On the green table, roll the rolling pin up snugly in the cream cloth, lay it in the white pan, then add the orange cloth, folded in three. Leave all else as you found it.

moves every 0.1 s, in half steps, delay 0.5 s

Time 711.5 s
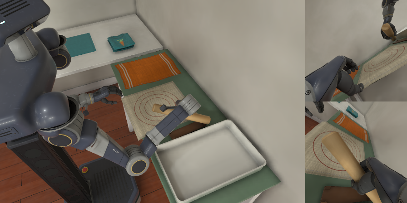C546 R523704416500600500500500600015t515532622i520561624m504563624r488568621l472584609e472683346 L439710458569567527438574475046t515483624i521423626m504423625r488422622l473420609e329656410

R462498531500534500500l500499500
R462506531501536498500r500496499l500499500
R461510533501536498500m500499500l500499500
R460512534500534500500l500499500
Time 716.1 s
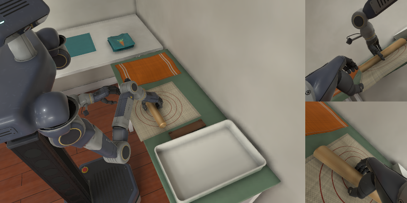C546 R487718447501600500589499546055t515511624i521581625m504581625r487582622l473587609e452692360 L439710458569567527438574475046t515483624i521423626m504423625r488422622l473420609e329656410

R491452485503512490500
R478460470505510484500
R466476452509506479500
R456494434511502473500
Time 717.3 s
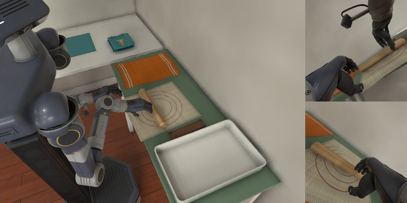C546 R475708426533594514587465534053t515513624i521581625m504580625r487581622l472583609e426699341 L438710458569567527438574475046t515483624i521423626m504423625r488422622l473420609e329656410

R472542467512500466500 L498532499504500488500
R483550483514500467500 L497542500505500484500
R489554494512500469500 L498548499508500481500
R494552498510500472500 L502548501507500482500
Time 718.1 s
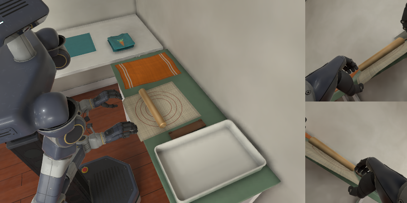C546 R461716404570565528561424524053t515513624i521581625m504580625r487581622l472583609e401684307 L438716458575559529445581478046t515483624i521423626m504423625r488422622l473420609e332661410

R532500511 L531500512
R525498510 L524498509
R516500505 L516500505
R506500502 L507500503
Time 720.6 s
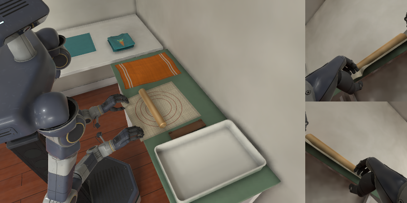C546 R470724404581547536543412519038t515520624i521573625m504572625r487572622l472573609e408689312 L448724458581547535457588481031t516477624i521431626m504430626r488431622l472427609e343675412

R499492502t499504500i500496500m500495500r500495500l500495500 L496494499t500495500i500508499m500505500r500505500l500506500
R499494502t500504500i500496500m500495500r500495500l500495500 L497494500t500495500i500508499m500505500r500505500l500506500
Rt500504500i500496500m500495500r500494500l500495500 Lt500495500i500507499m500505500r500505500l500506500
Rt500505500i500496500m500495500r500494500l501495500 Lt500495500i500506500m500505500r500505500l500506500
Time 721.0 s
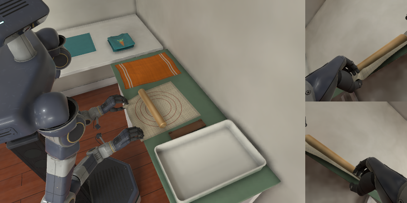C546 R470722403580547537543412520029t516523624i521568625m504566625r487566622l472567609e407687309 L448723457580547537457588480020t515472625i521437626m504437625r488437622l472433609e343674409

Rt500505500i500496500m500495500r500494500l501495500 L500500500t500494500i500506499m500505500r500505500l501506500
Rt500505500i500496500m500495500r500494500l500495500 Lt500494500i500507499m500505500r500506500l501506500
Rt500505500i500496500m500495500 Lt500493499m500506499r500506500l501505500
Rt500505500i500496500l500498500 Lt500492499
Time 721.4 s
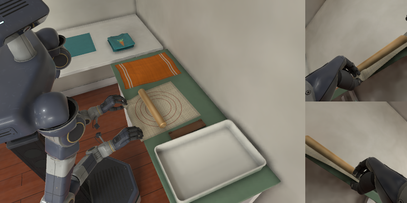C546 R470721403580547537543412520019t515528624i521563625m504560625r487560622l472560609e407687309 L447722456580547537457588480007t515466625i521446626m504443625r488443622l472441610e342672409

Rt500505500i500496500m500495500r500495500l500495500 Lt500493499i499503499m500501500
R500500500t500505500i500495500m500494499 Lt502479492i498512495m500504498
Rt500505500i500495500 Lt505463481i497521490m501509495
Rt500505500i500495500m500498499 L500500500t507453471i497527486m501512493
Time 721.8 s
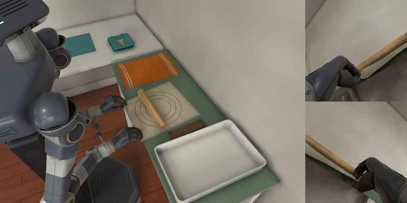C546 R470721403580547537543412520007t515534624i521558625m504553625r487552622l472554609e407687309 L447722456580547537457588480000t515462625i522449626m504450626r487450622l472449610e342672409

R500502500500500500500t500506500i500494499 Lt507456472
Rt500507499i500494498 Lt507458473
Rt501511497i500493498m500495498
Rt503527488i498484494m501490495
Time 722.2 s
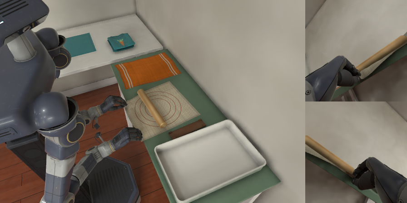C546 R470720403580547537543412520000t515539625i521554626m504551627r487547622l472549609e407687309 L447722456580547537457588480000t514461625i521449626m504452625r488453622l473451610e342672409

Rt505541476i497476488m502485492
Rt507545472i498473486m502484491
Rt508542473
R501502498
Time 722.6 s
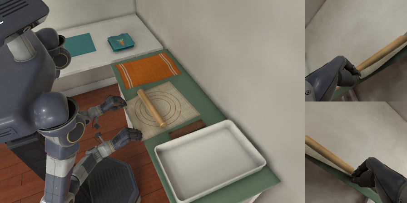C546 R470720403580547537542412520000t515540626i521552626m504552627r487547622l472549609e407687309 L447722456580547537457588480000t514456624i521451625m505451625r488453622l473451610e342672409

Ri497473486
hold
hold
R502500501499500502500e492498501 L500498503499502502500
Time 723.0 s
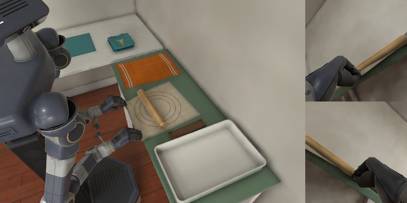C546 R470720403580547537542412520000t514544624i521552626m502551627r487547622l472549609e407687309 L447722456580547537457588480000t514456624i521451625m505451626r488453622l473451610e342672409

R502498501499500504500 L499494504499502504500
R503494500497498507500 L498490509498504506500
R504492501494498511500 L497488513495504509500
R506490502496500512500 L497486516496504512500
R503488503496500512500t506538476i497474487 L496484515496506512500
R503488503497500507500t505535479i497476488m502488493 L497486510495504509500
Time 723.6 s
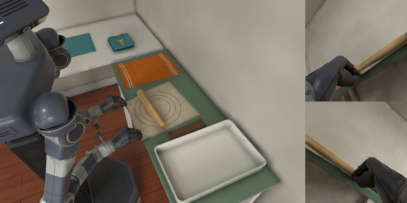C546 R470720403580547537543412520000t515545624i522552626m503550626r487547622l472549609e406687309 L447722456580548536457588480000t514456624i521451625m505451626r488453622l473451610e342672409

R502492501498498506500t505535479i497475488 L498492509497502507500
Rt506536478m502488493
Rt506537477i497474487
Ri497473487
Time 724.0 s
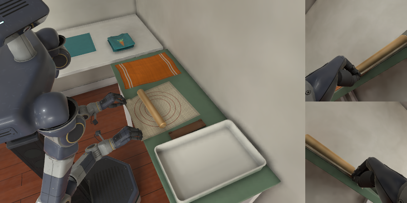C546 R471719403576554536549416523000t515545624i522552626m503549626r487547622l472549609e404685307 L446719459578554533450584479000t514456624i521451625m505451626r488453622l473451610e338670411

Rt506538475i497473486m502487492
Rt506539475i496472486
R504494501497502503500 L503494503499502504500
R507488503495502509500 L507486503497504510500
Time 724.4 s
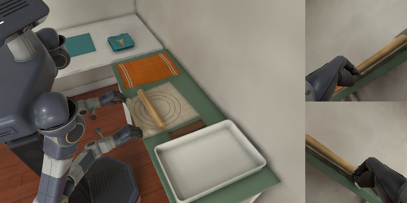C546 R471718403573559535553419526000t515546624i521552626m503549626r487547622l472549609e403684306 L446717460575559529445581478000t514456624i521451625m505451626r488453622l473451610e335668413

R511478506492500517500t506540475i496473486 L513476506495508516500
R515468507488500524500 L518468509491512524500
R519462508487500528500 L522464510492512529500
R527462511486500530500m502486492 L524464512492508532500
R533462514487500528500e472516560 L526466513491504531500
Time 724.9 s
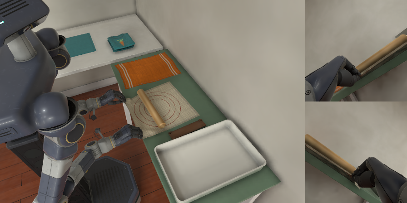C546 R471717403573560534554420526000t515546624i522552626m504549626r487547622l472549609e402684307 L446717460575560529444580478000t514456624i521451625m505451626r488453622l473451610e335668414

R533464514487500528500t507535477 L526470513491502531500
R536466516486500530500 L529476515492500532500t508460475
R537472517486500533500 L532478515492498535500m500513492
R539478519486498533500 L534482515492496535500e590574564
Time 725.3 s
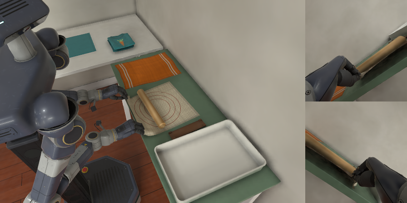C546 R474712405561574528567432532000t514550622i522552626m503550626r487547622l472549609e395682309 L450711462565573519430568479000t514456624i521451625m505451626r488453622l473451610e329667425

R541482520485498532500 L536488516492494535500e616584529
R542484521485500532500m503482490 L539492519494494533500e635582495
R545490521486500527500 L541494520493494531500e648572460
R549496519487500526500 L542498521493492528500
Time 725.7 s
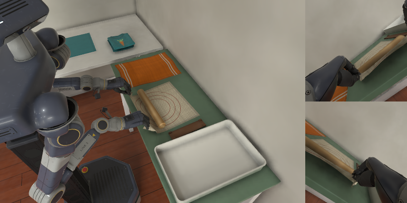C546 R480704408543588520580452537000t514551622i522552626m503552627r487547622l472549609e397689322 L455705465547588512415548477000t513455623i521450625m505451626r488453622l473451610e332673447

R551502520488500524500t508532478 L543504519492490527500
R552506521490500522500m504483490 L545508518490490525500
R554516523488502524500 L546512522492490527500e650488431
R555526524487502528500 L550518524490490528500
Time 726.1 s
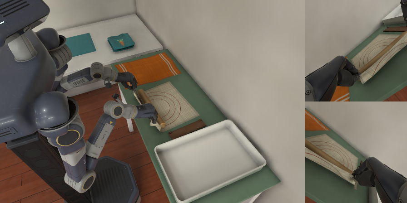C546 R488701412521597510588477542000t513552621i522551626m502553628r487547622l472549609e421698339 L463702468523597507407524471000t513454623i521451625m504451626r488453622l473451610e356690454

R551534523487502528500 L547524525490490528500
R543540519488502524500 L541530520491492524500
R530536511492502517500 L527526514493496518500
R516526505497502510500 L514518508497498510500
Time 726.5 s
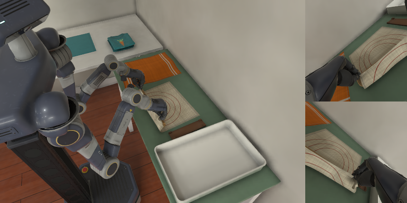C546 R498701417502600501590498544000t513553621i522551626m502552628r487547622l472549609e442697351 L472703472502600500407502464000t513453623i521451625m504451626r488453622l473451610e391698437

R507516501 L505508504
R501508498 L500502500500500500500
hold
R498502499500500500500
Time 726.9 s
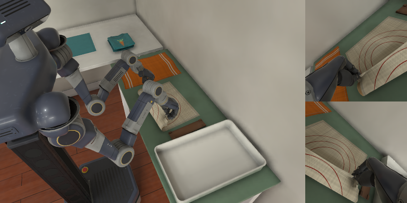C546 R509708422482598491588521543000t514553621i522551626m503553628r487547622l472549609e456691360 L482709477482598491411479459000t513453623i521450625m504451626r488453622l473451610e416692431

hold
hold
hold
hold
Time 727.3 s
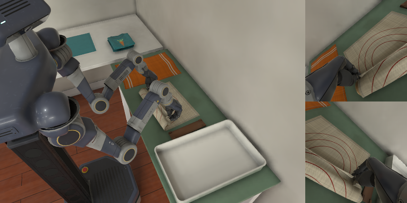C546 R511712423477597489587526542000t514553621i522551626m503553628r487547622l472549609e458689361 L484712478477597489413474459000t513453623i521450625m504451626r488453622l473451610e420690431

hold
hold
hold
hold
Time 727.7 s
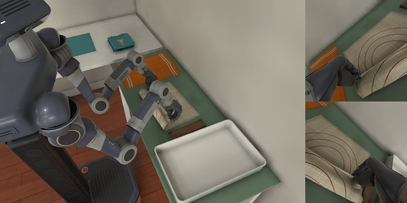C546 R511712423477597489587526542000t514553621i522551626m503553628r487547622l472549609e458689361 L484712478477597489413474459000t513453623i521450625m504451626r488453622l473451610e420691431

R501498498t507530480i496475487m502482490r500501500l500501500 L499500502t508465478i496525487m502513493
R504498501t505515490i497486493m501491493r500506500l499505501 L502500501t506479488i498514493m501504496r500495500l499495500
R504500501t502492500i499501498m501503496r500509500l498512501 L503500503t503502499i499497499m501491501r500487500l498488500
R503500503t502478504i500512501m501510498r500512500l500517501 L503500503t503516502i500487501m501487500r500485500l499486500
R504500501t504475505i501513500m502507498r501508499l501512499 L503500503t503519503i500485501m501488500l500491500
R504500501t505475504i500514500m501507498r500508500 L504498501t502519502i499488499m500492499r500494500l501494500
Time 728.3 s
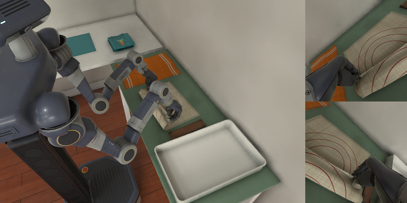C546 R511712423477597489587526542000t514553621i522551626m503553628r487547622l472549609e458689361 L484712478477597489412474459000t513453623i522450625m504451626r488453622l473451610e420691431

R503496503t501490501i500505499m500502499l501501499 L504496501t500507500i499496499m500497499
R503492503501500496500t500499500i500501500r500504500 L504492501503500497500t500501500
R502480501503498490500t499504500m500499501 L503482500505498491500t500497500i500502500m500501500
R497470500507498485500i500498501 L497470497507496485500
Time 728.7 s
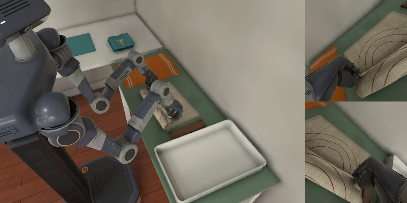C546 R512712424477597489587526542000t512548620i521553625m503559626r487555622l471560610e459689362 L485712479477597489413474459000t514456622i521445625m504443626r488442622l471441610e421690431

R488466496512498479500i500499500 L488466496509498479500
R479466488513498474500 L479466491511498473500
R470472483514498470500 L468472485514498470500
R463476483515500468500 L461478481515498468500
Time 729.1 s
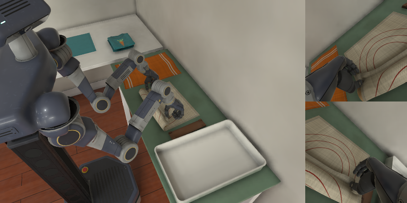C546 R513712424478597489587525542023t516527625i521565625m504564625r487563622l472566609e459688362 L486711480478597489412475459021t515472624i521435625m504436625r488436622l472435610e422690432

R458480482515500468500 L459480480515500468500
R459482480515500468500 L460480483515500468500
R463482483514500470500 L464480484514500470500
R466484485513500472500 L467484484513500472500
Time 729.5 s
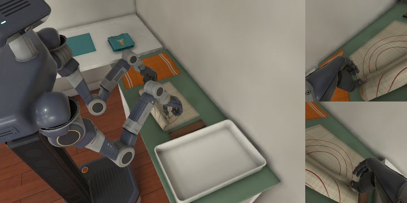C546 R512705424493600497589508545019t515530625i521563625m504564625r488564621l472566609e454692358 L485705479493600496411492456018t515470624i521437625m504437625r488436622l472435610e414693431

R474488487509500479500 L473488486509500479500e404470572
R482492491507500488500 L480494489506500487500
R491496495 L492498494
R497500497501500498500 L498500499501500498500
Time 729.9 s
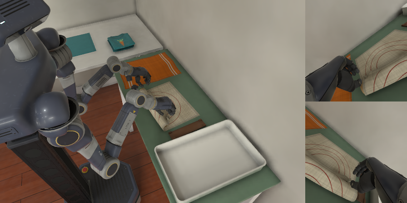C546 R505700420517598509588481544019t515530625i521563625m504564625r488564621l472566609e438698348 L477700475517598509412519456018t515470624i521437625m504437625r488436622l472435610e385699440

hold
R498500499
hold
hold
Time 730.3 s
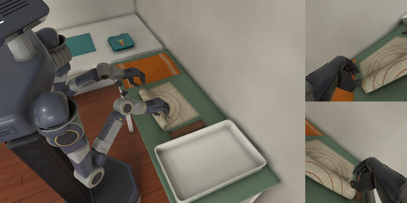C546 R500697418533593516583463542019t515530625i521563625m504564625r488564621l472566609e424698341 L472697473533593516417537458018t515470624i521437625m504437625r488436622l472435610e363693455

L497498497
R497500497
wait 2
R498498499
L498498499
Lt504498500i501495501m500499501
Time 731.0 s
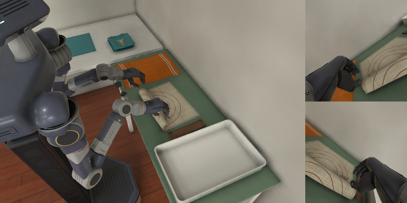C546 R499697418533593517583463541019t515530625i521563625m504564625r488564621l472566609e423698341 L472697473534593517417537458018t515470624i521437625m504437625r488436622l472435610e362693456

Lt527486497i502476502m500487504r500495501l500499500
Lt545468485i504445492m500454503r498473503l498492500
Lt545452469i504435478m500427488r496445495l492472496
Lt520445458i504449473m501434479r496434481l488454484
Lt496456463i502473479r497450475l490457480
Lt489476480r499477484l495474483
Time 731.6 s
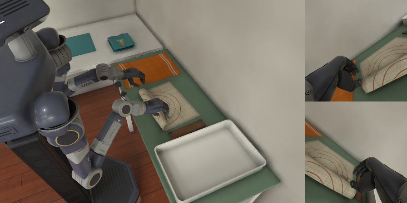C546 R499697417533593517583463541019t515530625i521563625m504564625r488564621l472566609e423698341 L472697473533593517417537458019t518469624i521434626m504436626r488436622l472435610e362693456

Lt490490492i500496495m500490491r500493493l500490492
Lt494496498m500492492r500495495l500495494
Rt504502500i500504501m500501500 Ll500496496
Rt527514497i501522502m500512504r499505502l500501500 Lt498499500
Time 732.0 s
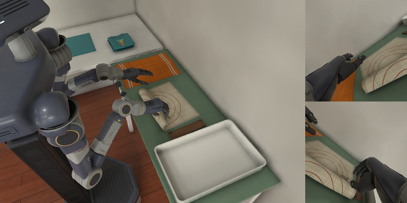C546 R499697417533593517583463541019t515530625i521563625m504564625r488564621l472566609e423698341 L472697473533593517417537458037t570413588i526364604m504360614r483372613l462397602e362693456

Rt546532484i504553492m499545503r498528503l496512500 Lm500501500r500498498
Rt545548468i505565478m500573488r496557494l491530496 Lr500498498
Rt520555458i504552473m500566479r496567479l489544486 Lm500501500
Rt496544464i502529479m501538480l492542478 Lm500496494
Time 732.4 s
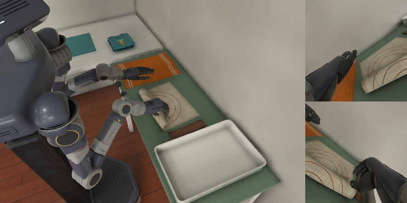C546 R499697417533593517583463541019t515530625i521564625m504564625r488564621l472566609e423698341 L472697473533593517417537458030t557397575i526357597m505347603r483356599l460379588e362693456

Rt488526479i501511490m501513490r499521485l496526482 Lr500501500
Rt490510493i500505495m500510490r500508492l499511490 Lr500501501
Rt494503499m500508492r500506493l500504495 Lr500501501
R498506499t497501500i500501498 L497506497
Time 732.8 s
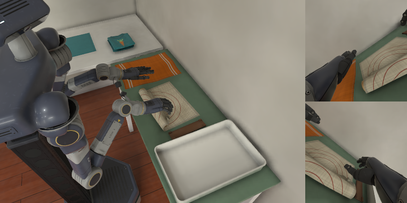C546 R499697417533593517583463541040t567568603i525624614m504623624r485607622l466587608e423698341 L472697473533593517417537458027t555396575i526357597m505351608r482354596l460377585e362693456

R496518499500500497500 L497518495501502498500m500501500r500501501
R493538499502502494500 L498538493502502494500m500497496
R488560498503502493500 L498560490503502493500
R486574499505502491500 L497574487505502491500
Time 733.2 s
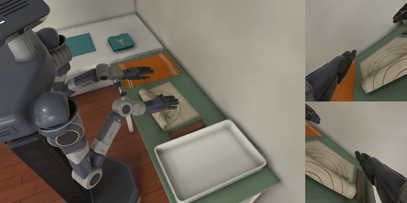C546 R499697417533593517583463541029t558603575i526643598m504650605r483642601l460621588e423698341 L472697473533593517417537458028t555396575i526357597m505350606r483354596l460377585e362693456

R487580500505502491500 L496580486503502490500
R487574500503502493500 L496574486503502493500e478490492
R490564500502502494500 L498562490502502494500e489496491
R494548501 L498548493
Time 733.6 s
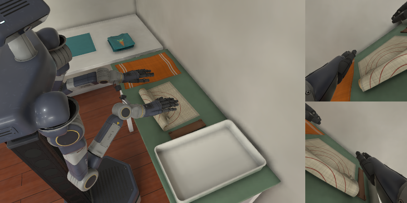C546 R498703418536592517582460540030t556604575i526643597m504653602r483645597l460622585e419698339 L472703472536592518418540460027t555396575i526357597m505351608r483355598l460377585e358691458

R497530500501500498500 L498532496
R498518499 L500516497
R500510497 L498508499
hold
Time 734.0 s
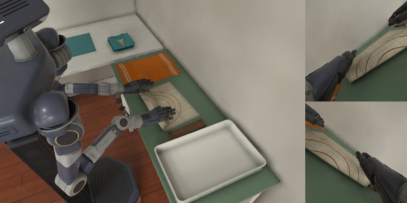C546 R496720418542589519580454538030t556604575i526643597m504653602r483645597l460622585e409696334 L472720469542589520420546462028t555396575i526357597m505350606r483355598l460377585e351687457

L498502499
R498502499 L500502500
hold
hold
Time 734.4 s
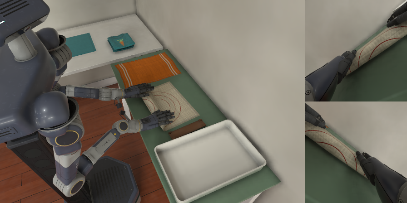C546 R496726418543588520580453538030t556604574i526643597m504653602r483645597l460622585e408696333 L472726468543588519420547462028t555396575i526357597m505350606r483355598l460377585e351687455

hold
L498504499
Rt499500501
R500504497 L499504502
L500506500
Rt499499502
hold
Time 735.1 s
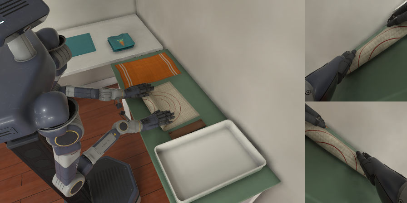C546 R496726418543588520580453537029t556604574i526643597m504653602r483645597l460622585e408695333 L472726468543588519420547462027t555396574i526357597m505350606r483355598l460377585e351687455

R500502500 Lt501501502
Rt499499502
R504504501t500499502 L502504501t500501503
R510504503t501499502 L508506506t498501503
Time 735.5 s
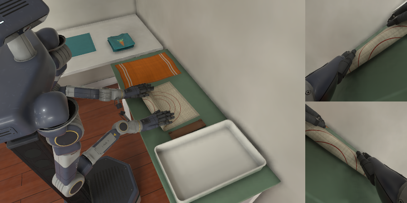C546 R495726418543588520580453537029t555605573i526643597m504653602r483645597l460622585e407695333 L472727468543588519420547462027t555395573i526357597m505350606r483355598l460377585e351687455

R521504509 L520506511
R534504515 L533506516t500502503
R543506519t501499501 L542508521t501502502
R548504520 L546508522t501502502
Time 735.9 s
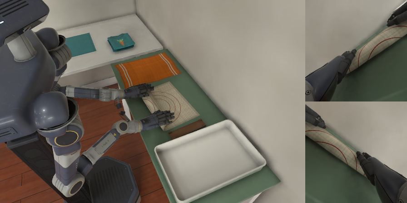C546 R496726418543588520580453537029t554604574i526643597m504653602r483645597l460622585e407695333 L472727468543588519420547462027t557396573i526357597m505350606r483355598l460377585e351687455

R548506520t502498502 L548508523t502502502
R549506522t501498502 L549506522
R548512520t501498502 L551508523503500503500t500501502m500501500
R551504520 L548508526t501501501m500497496
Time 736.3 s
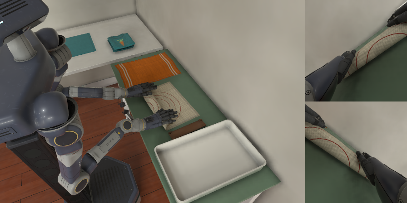C546 R501726421543588520580452537029t555604574i526643596m504653602r483645597l460622585e412697335 L477726471544588519421548462027t555395574i526357597m505350606r483355598l460377585e355690454

R549504522 L550506524t500500501m500496495
R550506524 L550510524
R548506523t502500500 L548510526
R545506521t501500500 L546508526
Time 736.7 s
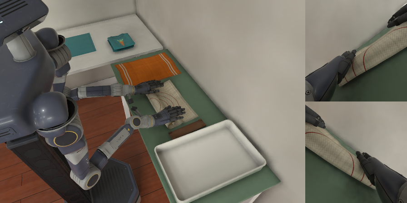C546 R512726426543588521580452537030t555604575i526643597m504653602r483645597l460622585e422698340 L488726476544588519421547462027t555396574i526357597m504350606r482355598l460377586e365694452

R539506519 L538506523t501500500
R527502514 L526504518
R514502508t499501500 L514504511t501500500
Lt497499500
